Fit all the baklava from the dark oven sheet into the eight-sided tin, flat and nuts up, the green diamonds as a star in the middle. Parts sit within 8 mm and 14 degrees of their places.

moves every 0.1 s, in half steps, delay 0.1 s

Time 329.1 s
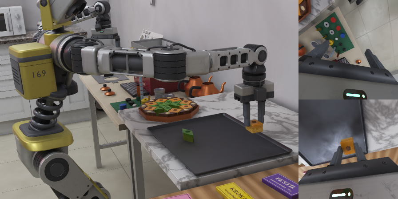C517 R572619543500600499596500528036e511561504 L448587696500600500409500541110e381550716

R428500583
R428500583
R426500584
R428500583500498500500
R428500583
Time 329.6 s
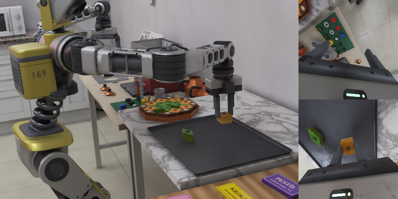C517 R555619562500600500596500529036e512561504 L448587696500600500409500541110e381550716

R428500583e524496538
R428500583
R428500583501498502500
R428500583
R428500583
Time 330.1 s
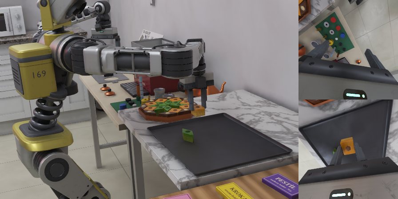C517 R536619585501600500595499530036e518561515 L448587696500600500409500541110e381551716

R428500583
R428502583
R428504583500498500500
R431506580e514498587
R440510570
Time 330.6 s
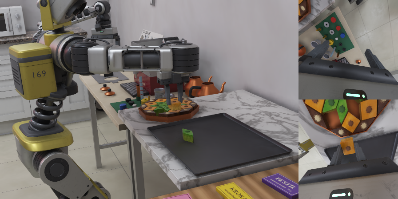C517 R516620607500600500595500531036e524563535 L449587696500600500409500541110e381551716

R450514557
R466514538
R479510523
R491504510
hold
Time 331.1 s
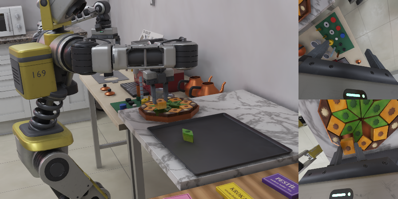C517 R505623620500600500595500531036e525564551 L448587696500600500409500541110e381550716

R500500500
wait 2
R500508500
R502516499
R502524499
R500524500
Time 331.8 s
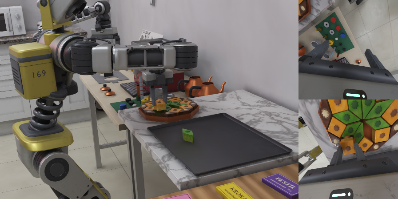C517 R504625620500600500595500531036e525565551 L448587696500600500409500541110e381550716

R498524501
R498520501
R500514500
R500510500
hold
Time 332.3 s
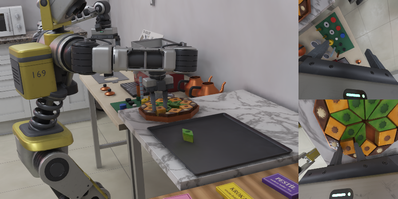C517 R504630620500600500595500531036e525568552 L448587696500600500409500541110e381550716

hold
hold
R500500500500500500513
hold
hold
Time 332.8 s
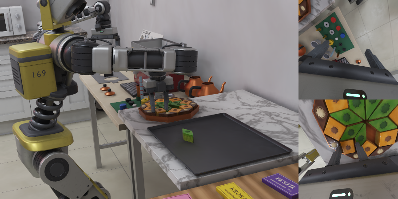C517 R504631620500600500595500531049e525568552 L448587696500600500409500541110e381550716

hold
hold
hold
R499488498500500500489
R502476495
R509464479500502500500
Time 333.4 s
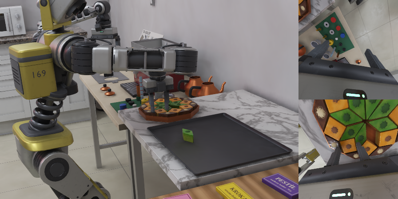C517 R504629620500600500595500531038e525567551 L449587696500600500409500541110e381550716

R515458457500506500500
R525462429500510500500
R534472409500512500500
R539486398500514500500
R538494396500516500500
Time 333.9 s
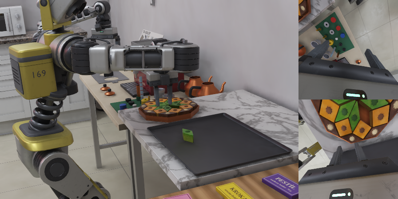C517 R509621606500600500597500525038e524563536 L448587696500600500409500541110e381550716

R537500394498516501500
R537502394498516501500
R538506396498516501500
R537510399500514500500
R533514411500512500500
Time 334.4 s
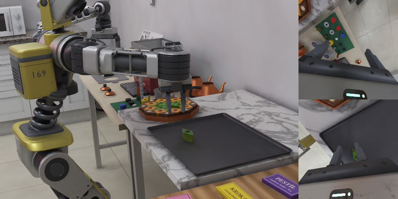C517 R519621578500600500599500511038e513562506 L448587696500600500409500541110e381550716

R526518427500512500500
R518516449
R511512470498504501500
R506508487
hold
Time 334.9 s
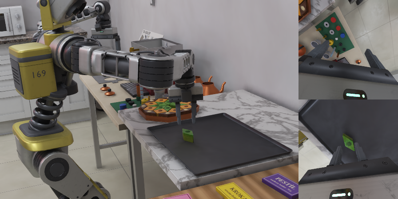C517 R526625561500600500600500502038e502562493 L448587696500600500409500541110e381550716

R500500500
hold
R500500500
R500510500
R500522500
R500532500
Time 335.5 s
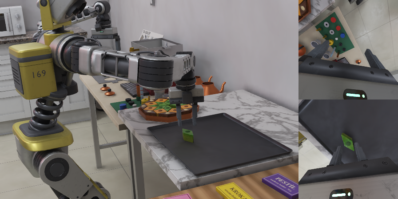C517 R526627561499600500600501502038e503563493 L448587696500600500409500541110e381550716

R500534500
R500528500
R500520500
R500510500
hold
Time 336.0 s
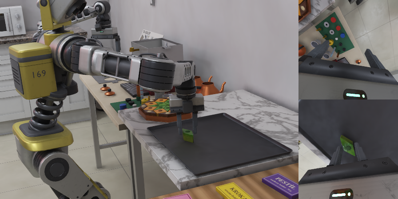C517 R526633561499600500600501502038e503564494 L448587696500600500409500541110e381550716

R500500500
hold
R500500500501502497485
hold
R500500500500500500500
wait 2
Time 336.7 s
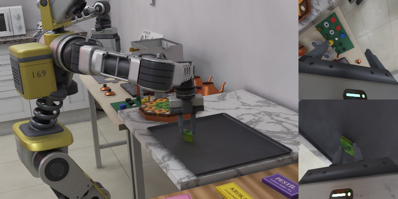C517 R526633561500600500600500501027e503564494 L448587696500600500409500541110e381550716

hold
hold
R500490500
R500476500
R500458504e502484499
R499448513
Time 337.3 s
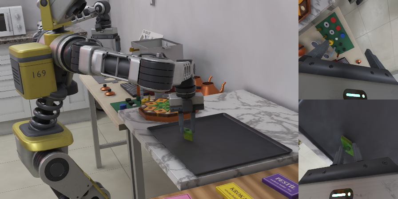C517 R526630561500600500600500502025e503563493 L448587696500600500409500541110e381550716

R496452538500496500500
R494462565500492500500
R494474591500488500500
R491486607500484500500
R491494616500482500500
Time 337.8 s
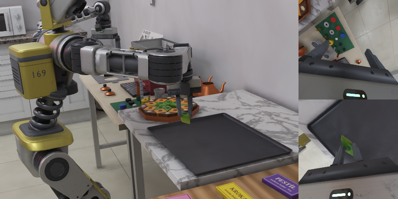C517 R525620577500600500600500508025e514562508 L448587696500600500409500541110e381550716

R491498616500482500500e552498608
R490500614500482500500
R490500614500482500500
R490502614500480500500
R491506611502480499500
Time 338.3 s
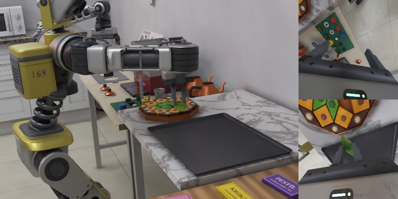C517 R522620604500600499597500523025e524562532 L448587696500600500409500541110e381550716

R493510600502484499500
R494514582502486499500
R496514555502490499500
R498510533
R500506515500498500500
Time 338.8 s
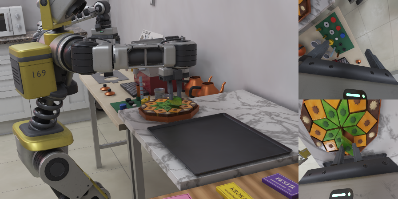C517 R520622628500600500593500537025e525564556 L448587696500600500409500541110e381550716

R500502504
hold
R500498500502500499500
R500500500
R500500500
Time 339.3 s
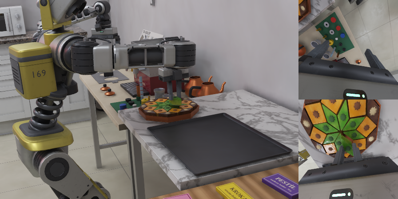C517 R520623630500600500593500538025e524564558 L448587696500600500409500541110e381550716

hold
R500508500
R500516500500498500500
R500524500
R500524500
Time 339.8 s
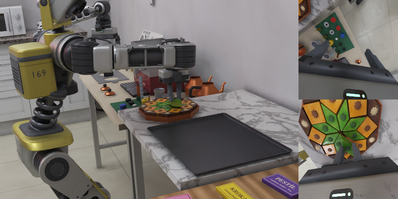C517 R520626630500600500592500538025e524566558 L448587696500600500409500541110e381550716

R499524498500506500500
R500520500500512500500
R500516500500510500500
R500510500500506500500
hold
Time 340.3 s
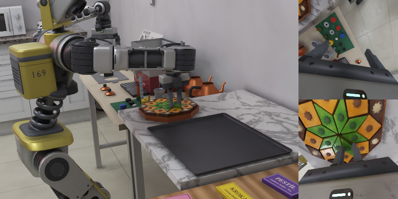C517 R520631630500600500594500533025e524568558 L448587696500600500409500541110e381550716

hold
R500500500
hold
R500500500500500500511
hold
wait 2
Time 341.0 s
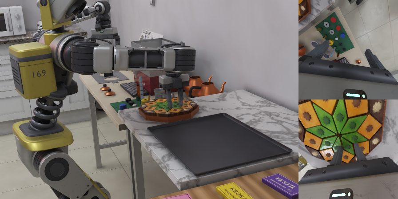C517 R520631630500600500595500532036e524568558 L448587696500600500409500541110e381550716

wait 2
R500490500500500500540
R500478500500500500540
R500460500500500500540
R501442497500500500540
R502422488500500500534
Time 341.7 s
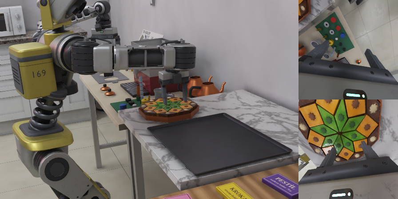C517 R520623630500600500595500532105e524565557 L448587696500600500409500541110e381550716

R503410480
R506410461
R509420442e502458447
R514440423e500466425
R515460410
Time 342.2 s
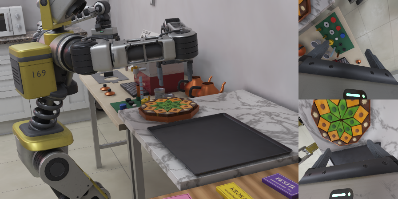C517 R522602617501600501595499532110e525554545 L448587696500600500409500541110e381550716

R517478403
R515490399
R517498398
R517502398
R517502398
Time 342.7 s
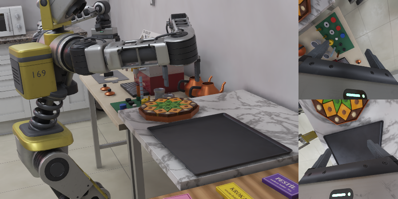C517 R526599593501600501595499532110e522554524 L448587696500600500409500541110e381550716

R516500401
R513500415
R512500433
R507500454498500501500
R506500472
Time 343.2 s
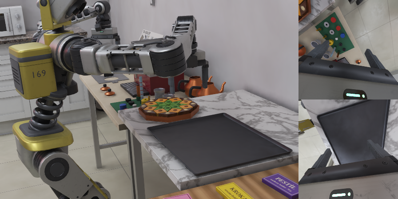C517 R530599571500600501595500532110e511557503 L448587696500600500409500541110e381550716

R504500488
R500500496
hold
hold
hold
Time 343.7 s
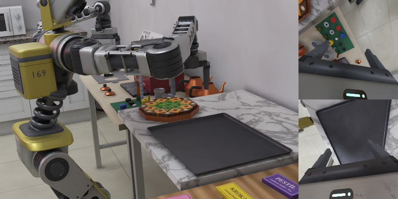C517 R530599568500600500595500532110e509557501 L448587696500600500409500541110e381550716

hold
hold
hold
hold
hold
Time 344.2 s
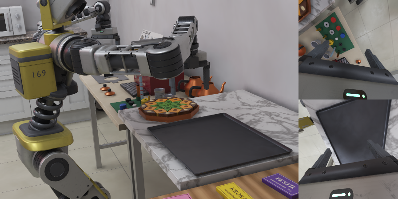C517 R530599568500600500595500532110e509557501 L448587696500600500409500541110e381550716

hold
hold
hold
hold
hold
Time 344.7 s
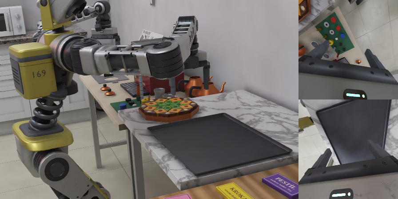C517 R530599568500600500595500532110e509557501 L448587696500600500409500541110e381550716

done
